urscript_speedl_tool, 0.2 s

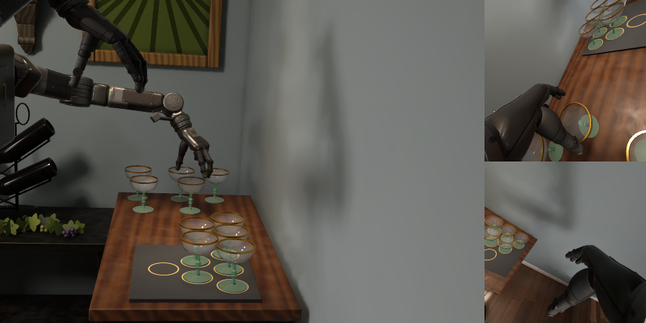R -234 139 1089, 0 100 0, 100 0 4, 96, tips 15 -12 123, 21 106 124, 4 106 125, -13 107 122, -28 104 102. L -129 502 1871, 0 100 0, -82 0 57, 96, tips 15 12 123, 24 -106 124, 6 -106 125, -10 -40 66, -21 -39 59. Camera 641, 2 24 97, 100 -6 0

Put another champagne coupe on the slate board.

speedl(in_tool([0.000, 0.000, 0.000, 0.00, 0.00, 0.00]), a=5) # right
rq_move(0) # right
set_thumb([0.000, 0.000, 0.000]) # right
set_index([0.000, 0.000, 0.000]) # right
set_middle([0.000, 0.000, 0.000]) # right
set_ring([0.000, 0.000, 0.000]) # right
set_little([0.000, 0.000, 0.000]) # right
speedl(in_tool([-0.015, 0.020, 0.013, 0.03, 0.03, 0.03]), a=5) # left
rq_move(0) # left
set_thumb([0.000, 0.000, 0.000]) # left
set_index([0.000, 0.000, 0.000]) # left
set_middle([0.000, 0.000, 0.000]) # left
set_ring([0.000, 0.000, 0.000]) # left
set_little([0.000, 0.000, 0.000]) # left
